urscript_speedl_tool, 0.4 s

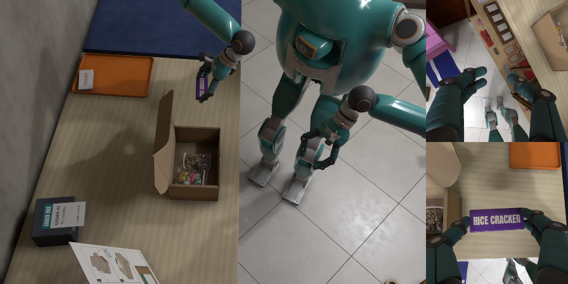R 10 1021 967, -48 87 7, 1 -8 100, 88, tips 0 -55 145, 12 47 147, -12 54 146. L 334 1020 687, -41 89 -23, -79 -21 58, 35, tips 0 27 145, 12 -25 146, -12 -26 146. Base. Camera 1171, 3 81 59, 100 -4 0

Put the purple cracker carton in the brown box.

speedl(in_tool([-0.042, -0.271, -0.049, -0.03, 0.09, 0.01]), a=5) # right
rq_move(106) # right
set_thumb([0.000, 0.000, 0.000]) # right
set_index([0.000, 0.000, 0.000]) # right
set_middle([0.000, 0.000, 0.000]) # right
speedl(in_tool([0.000, 0.000, 0.000, 0.00, 0.00, 0.00]), a=5) # left
rq_move(183) # left
set_thumb([0.000, 0.000, 0.000]) # left
set_index([0.000, 0.000, 0.000]) # left
set_middle([0.000, 0.000, 0.000]) # left
set_base([0.000, 0.000, 0.000])
